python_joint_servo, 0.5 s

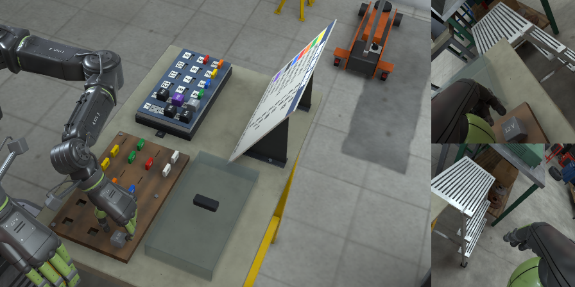R joints 114 36 -72 63 -104 94 -155, 597 -274 282, 0 0 -100, 100 0 0, 96, tips 15 -12 123, 21 106 124, 4 106 125, -13 107 122, -28 104 102. L joints 96 9 -88 81 59 -85 77, 568 -32 42, 0 1 -100, -100 -7 0, 24, tips 15 -19 124, 16 -74 125, 6 -44 74, -10 -41 66, -22 -40 59. Torso joints 245. Camera 1019 -614 1138, -26 63 -73, 89 45 7
right.servo_j([1.991, 0.634, -1.261, 1.101, -1.813, 1.642, -2.713])
right.gripper.move(0.096)
right.move_thumb(0.015, -0.012, 0.123)
right.move_index(0.021, 0.106, 0.124)
right.move_middle(0.004, 0.106, 0.125)
right.move_ring(-0.013, 0.107, 0.122)
right.move_little(-0.028, 0.104, 0.102)
left.servo_j([1.668, 0.157, -1.537, 1.421, 1.029, -1.485, 1.344])
left.gripper.move(0.024)
left.move_thumb(0.015, -0.019, 0.124)
left.move_index(0.016, -0.074, 0.125)
left.move_middle(0.006, -0.044, 0.074)
left.move_ring(-0.010, -0.041, 0.066)
left.move_little(-0.022, -0.040, 0.059)
torso.move(0.245)

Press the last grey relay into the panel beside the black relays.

left.servo_j([1.635, 0.161, -1.553, 1.428, 0.998, -1.465, 1.361])
left.gripper.move(0.015)
left.move_thumb(0.015, -0.026, 0.124)
left.move_index(0.015, -0.068, 0.125)
left.move_middle(0.007, -0.044, 0.074)
left.move_ring(-0.010, -0.040, 0.065)
left.move_little(-0.021, -0.040, 0.059)
